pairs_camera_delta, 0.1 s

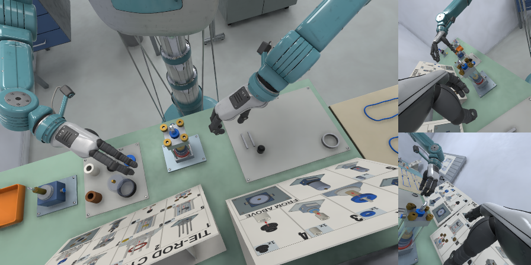R -187 58 512, 55 46 70, 67 27 -69, 96, tips 15 -12 123, 21 106 124, 4 106 125. L 81 -23 554, 11 43 90, 93 -36 6, 40, tips 15 -20 124, 24 -74 125, 7 -75 125. Base. Camera 669, -10 -43 -90

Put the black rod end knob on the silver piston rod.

R: position x=+0 y=+0 z=+0 thumb thumb_x=+0 thumb_y=+0 thumb_z=+0 index index_x=+0 index_y=+0 index_z=+0 middle middle_x=+0 middle_y=+0 middle_z=+0 | L: position x=+24 y=+4 z=+3 rotation rx=-1.5 ry=-6.5 rz=-13.5 grip=+1 thumb thumb_x=+0 thumb_y=+0 thumb_z=+0 index index_x=+0 index_y=+0 index_z=+0 middle middle_x=+0 middle_y=+0 middle_z=-1 | base forward=+0 left=+0 turn_left=+0.0
